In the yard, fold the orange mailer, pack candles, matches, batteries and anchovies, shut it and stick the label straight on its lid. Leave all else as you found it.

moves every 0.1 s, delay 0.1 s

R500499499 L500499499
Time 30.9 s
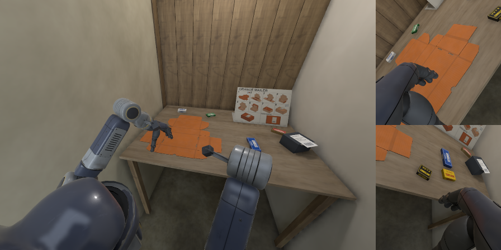C531 R545600318500600500559500581096t515488623i521606624m504606625r487607622l472604602e501602249 L472595367500600500441500419096t515512623i521394624m504394625r487393622l472396602e413596310 E536531

E490505
E465518
E431535
E403550
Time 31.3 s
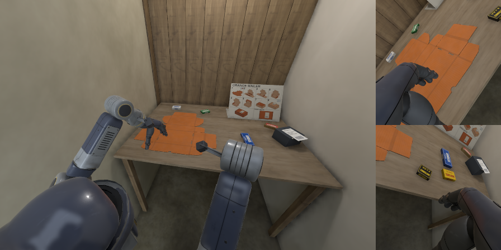C535 R534598323500600500549500587096t515488623i521606624m504606625r487607622l472604602e499600249 L455593362500600500451500413096t515512623i521394624m504394625r487393622l472396602e403595299 E529535

E389556
E396553
E422540
hold
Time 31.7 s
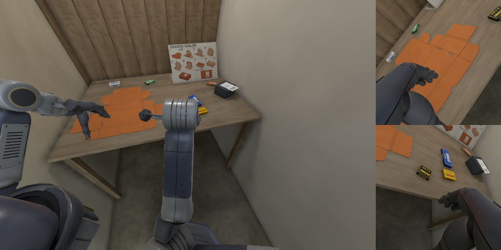C548 R491594330500600500507500600096t515488623i521606624m504606625r487607622l472604602e490596248 L403589332500600500493500400096t515512623i521394624m504394625r487393622l472396602e383590253 E504548

hold
R501500499
hold
hold
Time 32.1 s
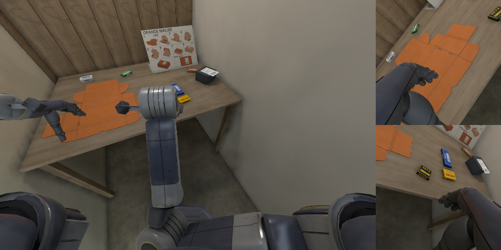C550 R484593329500600500500500600096t515488623i521606624m504606625r487607622l472604602e489595248 L396588325500600500500500400096t515512623i521394624m504394625r487393622l472396602e382589245 E500550

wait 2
B501499503
B505497513
B511494528
B518491543
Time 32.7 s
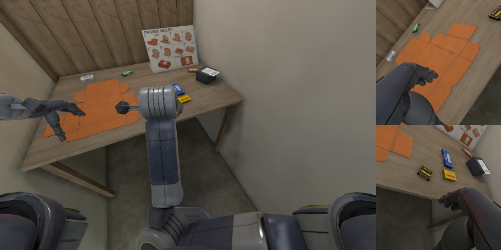C550 R484593329500600500500500600096t515488623i521606624m504606625r487607622l472604602e490595248 L396588326500600500500500400096t515512623i521394624m504394625r487393622l472396602e382589246 E500550

B523489555
B526487564
B528486570
L501499498 B529486571
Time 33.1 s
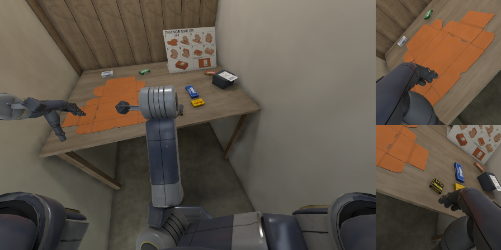C550 R484594329500600500500500600096t515488623i521606624m504606625r487607622l472604602e490595249 L396588326500600500500500400096t515512623i521394624m504394625r487393622l472396602e382589243 E500550

B527487568
B524488561
B521489552
B516492539
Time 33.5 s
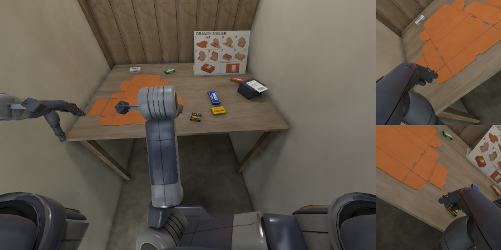C550 R484593329500600500500500600096t515488623i521606624m504606625r487607622l472604602e489595248 L396588325500600500500500400096t515512623i521394624m504394625r487393622l472396602e382590243 E500550

B510495524
B503498509
hold
hold
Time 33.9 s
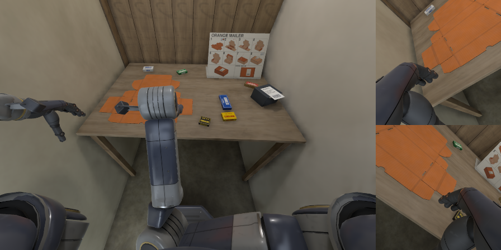C550 R484593329500600500500500600096t515488623i521606624m504606625r487607622l472604602e489595247 L396588325500600500500500400096t515512623i521394624m504394625r487393622l472396602e382590244 E500550

hold
hold
hold
hold
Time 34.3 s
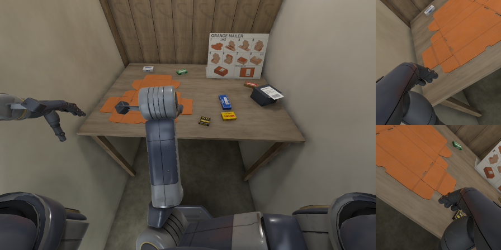C550 R484593329500600500500500600096t515488623i521606624m504606625r487607622l472604602e489595248 L396588325500600500500500400096t515512623i521394624m504394625r487393622l472396602e382589245 E500550

hold
hold
Lr500502501
Li501500500m501500500r500525500l501510505
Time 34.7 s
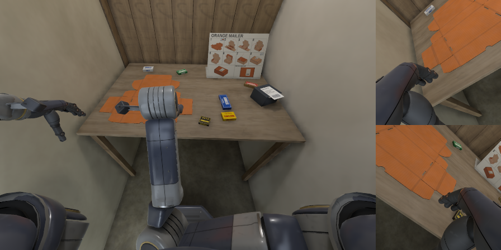C550 R484593329500600500500500600096t515488623i521606624m504606625r487607622l472604602e489595248 L396588325500600500500500400096t515512623i521394624m504394625r487393622l472396602e382589245 E500550

Li502500500m502500500r501555484l504540505
Li502500500r502559458l507562483
Lr502537446l506551456
Lr501512463l503524456
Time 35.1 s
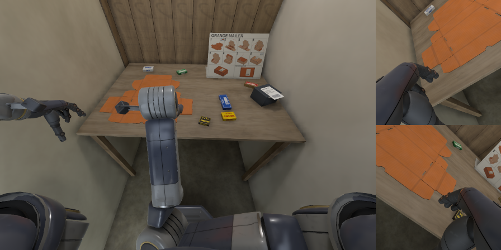C550 R484593329500600500500500600096t515488623i521606624m504606625r487607622l472604602e489595248 L396588325500600500500500400096t515512623i523394624m506394625r489455593l477451598e382589245 E500550

Lr501501485l500502474
Lr501500496l500500494
Ll501500498
Rr500498500 Lr500500499l501500498
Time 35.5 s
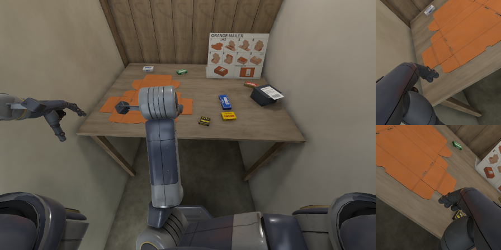C550 R484593329500600500500500600096t515488623i521606624m504606625r487607622l472604602e489595248 L396588325500600500500500400096t515512623i523394624m506394625r490460567l479462562e382589245 E500550

Ri501500500m501500500r500475500l501490505
Ri502500500m502500500r501445484l504460505
Ri502500500r502441458l507438483
Rr502463446l506449456
